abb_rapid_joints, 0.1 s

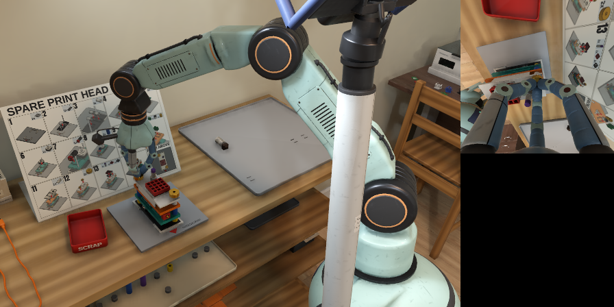R joints -32 32 79 -6 62 77, 475 303 126, 0 0 -100, 74 -68 0, 3, tips 0 -10 147, 8 5 147, -9 5 146. Torso joints 251. Base. Camera -354 725 826, 61 -54 -57, -63 -77 6
MoveAbsJ [-32.3,31.9,78.9,-5.5,61.6,77.3], vmax, fine, tool0;
g_MoveTo 3.5;
Set_thumb [0.0,-10.3,146.7];
Set_index [7.6,4.8,146.8];
Set_middle [-8.7,4.8,146.5];
Set_torso [251.3];
Set_base [0.0,0.0,0.0];

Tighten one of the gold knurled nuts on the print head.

MoveAbsJ [-32.3,31.7,79.0,-5.5,61.7,55.7], vmax, fine, tool0;
g_MoveTo 4.1;
Set_thumb [0.0,-9.7,147.0];
Set_index [6.8,6.2,146.5];
Set_middle [-9.6,5.3,147.0];
Set_base [0.1,0.0,0.0];
